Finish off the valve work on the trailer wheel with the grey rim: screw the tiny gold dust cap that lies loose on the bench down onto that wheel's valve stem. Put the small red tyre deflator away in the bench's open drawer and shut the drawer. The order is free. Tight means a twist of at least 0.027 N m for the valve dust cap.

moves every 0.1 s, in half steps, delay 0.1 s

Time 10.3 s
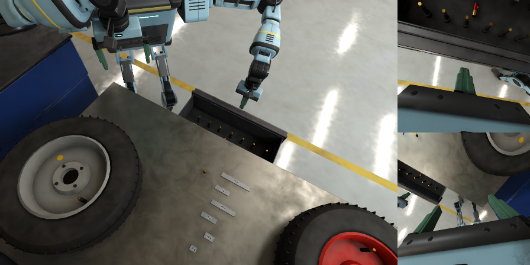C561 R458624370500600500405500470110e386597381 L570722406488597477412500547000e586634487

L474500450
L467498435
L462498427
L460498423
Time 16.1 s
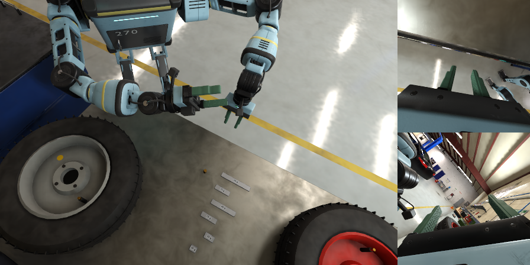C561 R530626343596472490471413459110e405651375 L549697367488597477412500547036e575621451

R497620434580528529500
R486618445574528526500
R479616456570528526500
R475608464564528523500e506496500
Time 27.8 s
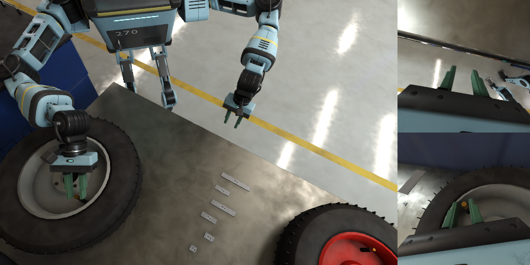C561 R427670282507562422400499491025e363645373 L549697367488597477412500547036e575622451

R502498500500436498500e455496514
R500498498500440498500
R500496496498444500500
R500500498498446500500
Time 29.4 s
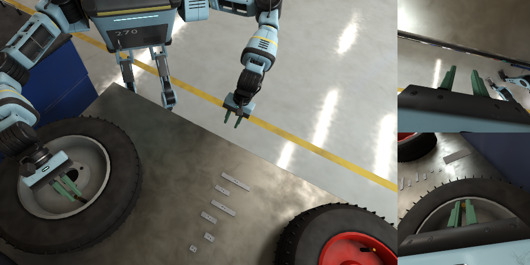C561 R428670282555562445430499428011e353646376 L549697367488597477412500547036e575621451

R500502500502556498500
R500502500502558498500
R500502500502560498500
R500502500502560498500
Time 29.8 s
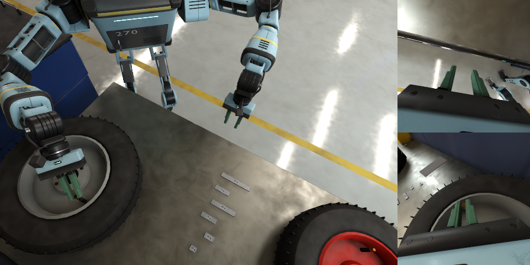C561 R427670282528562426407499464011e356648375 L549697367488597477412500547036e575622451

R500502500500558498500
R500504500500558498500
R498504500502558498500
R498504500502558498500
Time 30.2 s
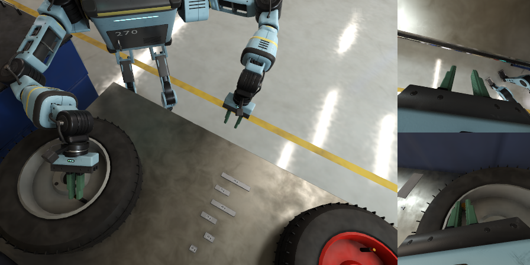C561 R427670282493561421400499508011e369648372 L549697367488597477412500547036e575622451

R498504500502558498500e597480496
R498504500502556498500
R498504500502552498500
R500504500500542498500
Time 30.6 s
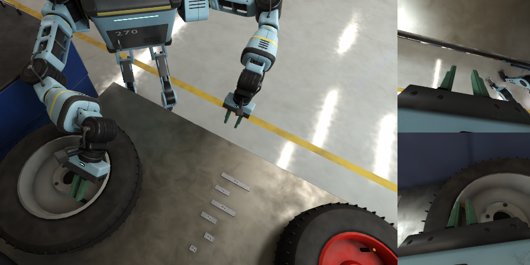C561 R426670282461561431413499549011e390645371 L549697367488597477412500547036e575621451

R500504500500530498500
R500504500502522498500
R500504500502518500500
R500504502
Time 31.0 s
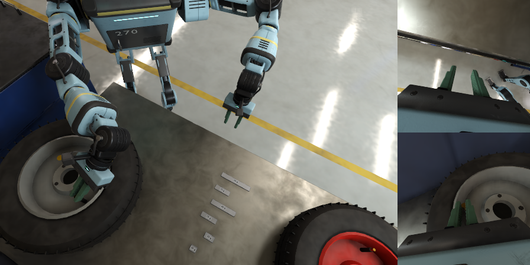C561 R426670282445561443428500569011e409640374 L549697367488597477412500547036e575621451

hold
hold
hold
R500504500502502498514
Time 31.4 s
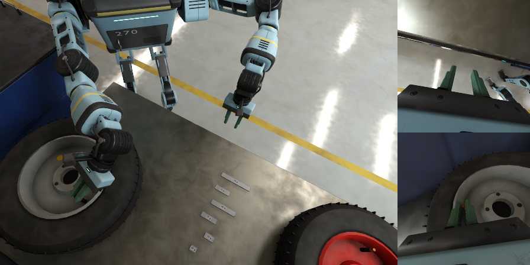C561 R426670282443561445430500572011e414639376 L549697367488597477412500547036e575621451

hold
R500502502500500500500
hold
R500502498500496500500
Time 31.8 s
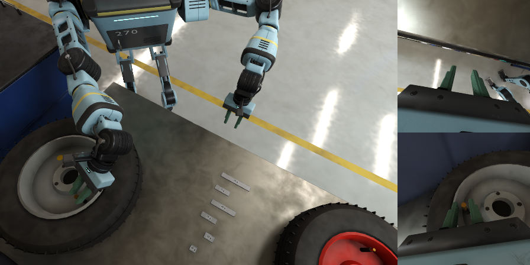C561 R426670282443561446431500572025e415638377 L549697367488597477412500547036e574621451

R502500498500488500500
R500500500500480500500
R496500500500478500500
R500500498500470500500
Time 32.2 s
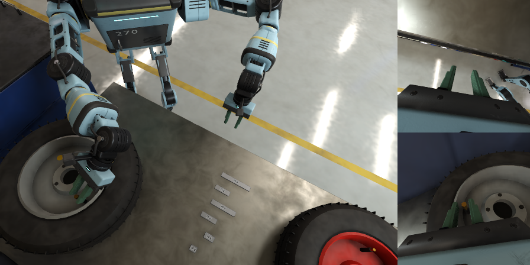C561 R426670282447561441425500566025e405642373 L549697367488597477412500547036e575621451

R504500498502458500500
R500502500502448500500e395518489
R500500500500440500500
R502500500500436500500
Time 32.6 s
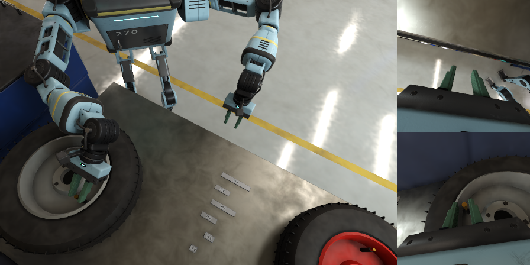C561 R427670282467562429409499542025e386646371 L549697367488597477412500547036e575621451

R502498498500436500500
R502500498500436500500e415504513
R502500498500434498500
R502500500500434498500
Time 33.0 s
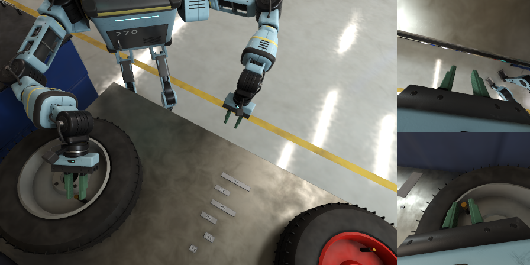C561 R427670282502562421400499496025e365649373 L549697367488597477412500547036e575621451

R502500500500436500500
R502498500500436500500
R502498498500440498500
R500498498500444498500
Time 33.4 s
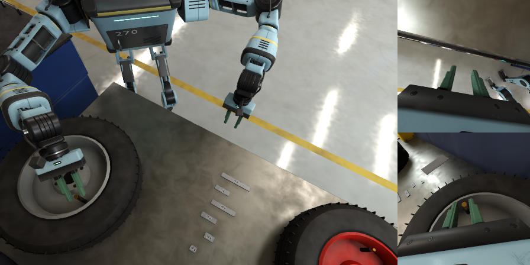C561 R428671282539563432413499450025e354649376 L549697367488597477412500547036e575621451

R500500500498448500500
R502500500498452500484
R502500500500468500500
hold
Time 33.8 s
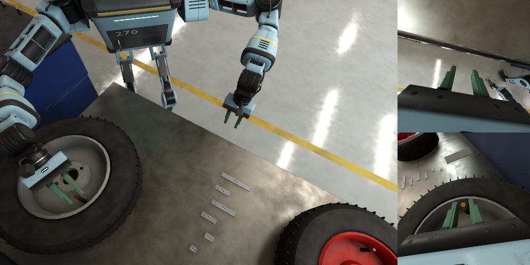C561 R428671282562562452439500421018e356650375 L549697367488597477412500547036e575621451

hold
hold
R498500500498512500497
R498500498500528500500e477494506
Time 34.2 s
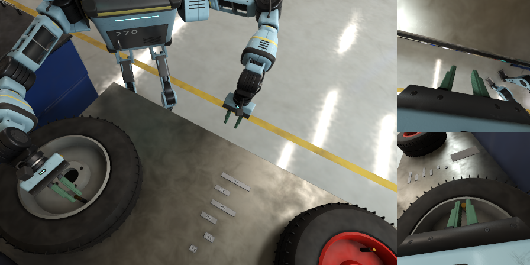C561 R428671283565562456444500417012e358650375 L549697367488597477412500547036e575621451

R498500498500542500500
R500500500500548500500
R500500500500550500500
R500500500502552498500
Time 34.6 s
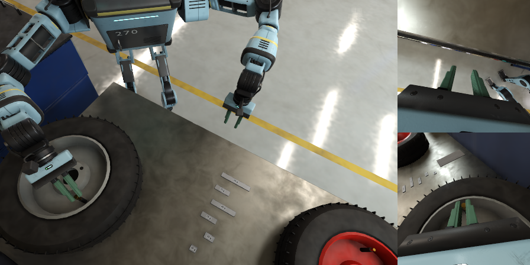C561 R428671282549562439423499436011e353648376 L549697367488597477412500547036e575621451

R500502500502552498500
R500502500500552498500e531492488
R500502500500548498500
R500502502502542498500
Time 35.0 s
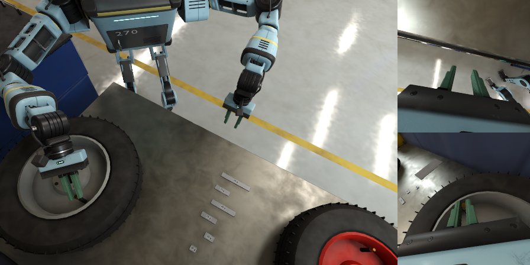C561 R427670282522561424404499470012e357647374 L549697367488597477412500547036e575622451

R500502502502526498500
hold
hold
R502502502502500500522
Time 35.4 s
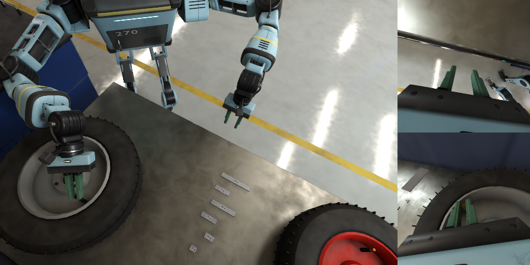C561 R427670282507561421400499491012e363647373 L549697367488597477412500547036e575622451

hold
hold
hold
R498498500
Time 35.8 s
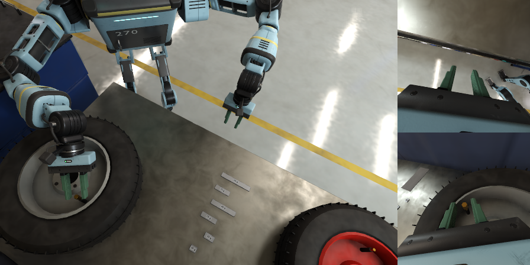C561 R427670282507562422400499490034e363647373 L549697367488597477412500547036e575622451

R497484512
R496466528500500498508
R490452545
R487448557500500500513
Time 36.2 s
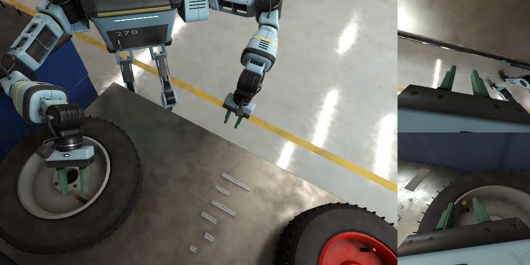C561 R426666286508562422400500491042e361646373 L549697367488597477412500547036e575622451

R483446565
R482446571500500500505
R485458561e467478511
R488470543
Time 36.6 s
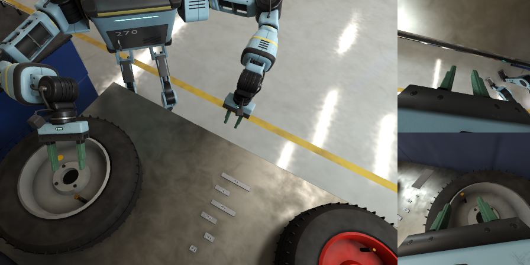C561 R423654300508561421400500490060e352642376 L549697367488597477412500547036e575622451

R494484522502500502500
hold
hold
R500500500
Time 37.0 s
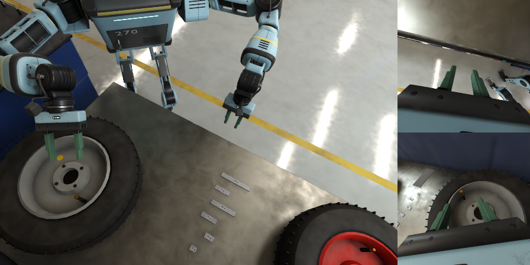C561 R422651304507562422400499491060e350640377 L549697367488597477412500547036e574621451

hold
hold
hold
hold
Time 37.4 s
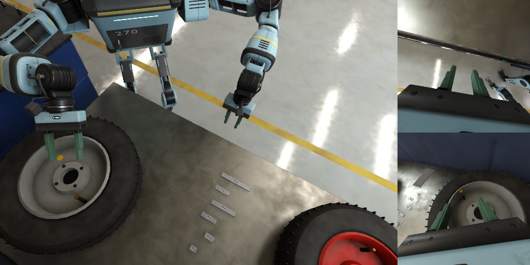C561 R422651304507562422400499491060e350640377 L549697367488597477412500547036e574621451

hold
hold
hold
hold
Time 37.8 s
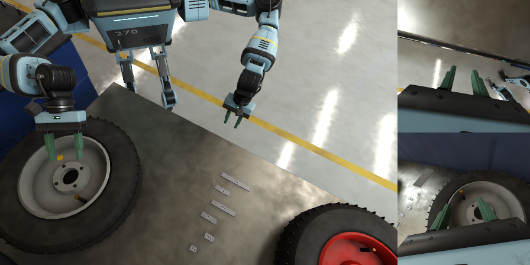C561 R422651304507562422400499491060e350640377 L549697367488597477412500547036e574621451

done
